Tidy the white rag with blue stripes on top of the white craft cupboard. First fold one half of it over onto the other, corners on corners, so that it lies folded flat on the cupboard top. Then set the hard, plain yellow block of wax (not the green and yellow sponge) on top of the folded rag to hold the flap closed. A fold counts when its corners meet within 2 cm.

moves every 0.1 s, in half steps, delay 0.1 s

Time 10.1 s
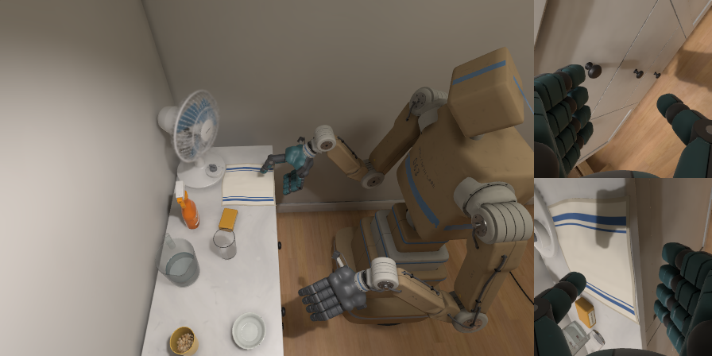C553 R501748436436577495577563489092t500439680i543557684m514557684r486557684l457557684e603755445 L537772323438579499566553553089t500559681i543444684m514444684r486444684l457444684e649759308

R489532494t500504500i500496500m500496500r500496500l500496500
R493528496497498501500t500508500i500496500m500496500r500496500l500496500
R497524497t500519498i500490499m500490499r500490499l500490499
R499522502498498499500t500503500i500499500m500499500r500499500l500499500
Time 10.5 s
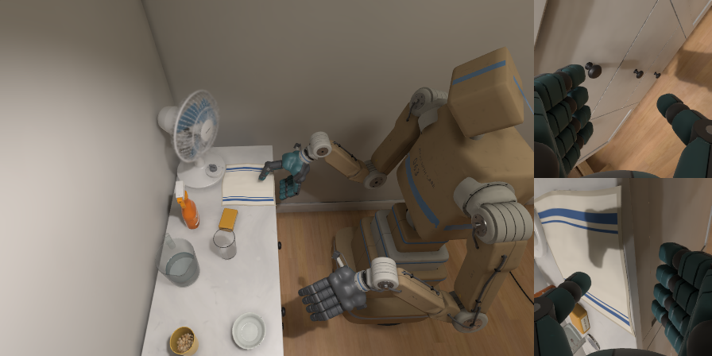C553 R499755434436576494577563489079t500448680i543552684m514552684r486552684l457552684e606756445 L537772323438579499566553553089t500559681i543444684m514444684r486444684l457444684e649759308

R499520502498498499500t500496500
R499518502497498501500
R501514503
R501512503498500499500
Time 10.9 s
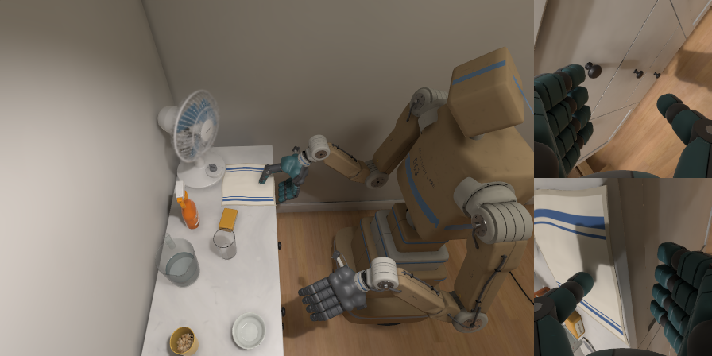C553 R499759434436576492576564489082t500445680i543553684m514553684r486553684l457553684e608758446 L537772323438579499566553553089t500559681i543444684m514444684r486444684l457444684e649759308

R502508501498500499500
hold
hold
hold
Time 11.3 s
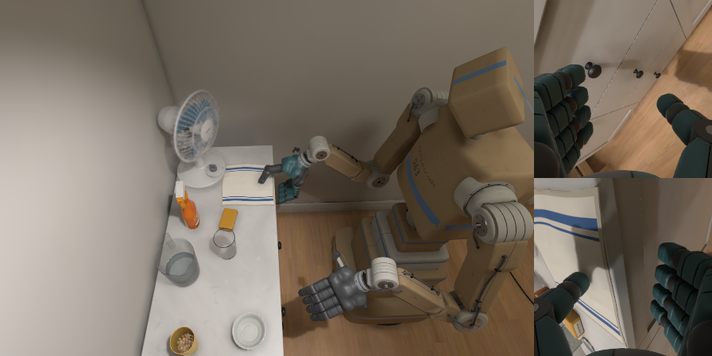C553 R499760434435575491576564489085t500442680i543553684m514553684r486553684l457553684e609758446 L537772323438579499566553553089t500559681i543444684m514444684r486444684l457444684e649759308

R510502503499498497500
R518500504496496499500t500507500i500497500m500497500r500497500l500497500
R522498505494496498500t500501500i500498500m500498500r500498500l500498500
R522496505i500495500m500495500r500495500l500495500
R520496502496498499500i500495500m500495500r500495500l500495500
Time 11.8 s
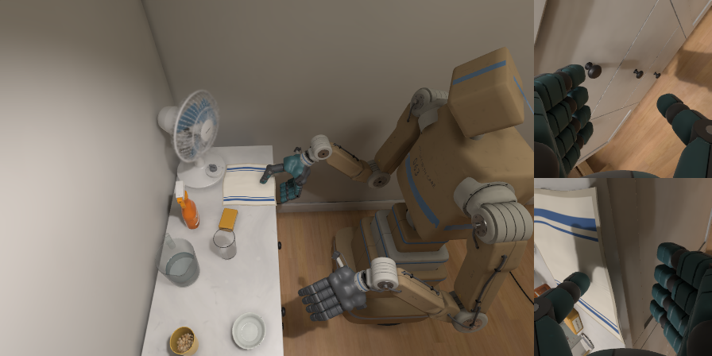C553 R502760435435575488576564489083t500443680i543551684m514551684r486551684l457551684e611759448 L537772323438579499566553553089t500559681i543444684m514444684r486444684l457444684e649759308

R520496502494498498500i500495500m500495500r500495500l500495500
R522496503494498498500t500508500i500498500m500498500r500498500l500498500
R522494503496498501500t500503501i500498500m500498500r500498500l500498500
R516486503t500505501i500498500m500498500r500498500l500498500
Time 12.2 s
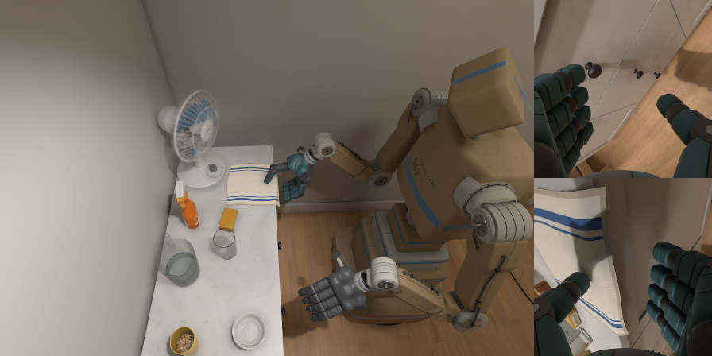C553 R506759435436575484577563488076t500444680i543547684m514547684r486547684l457547684e614760449 L537772323438579499566553553089t500559681i543444684m514444684r486444684l457444684e649759308

R503480503503500499500t500505500
R478482510511506499500t500505500
R455490515517510499500t500505500
R444494510517510499500i500498500m500498500r500498500l500498500
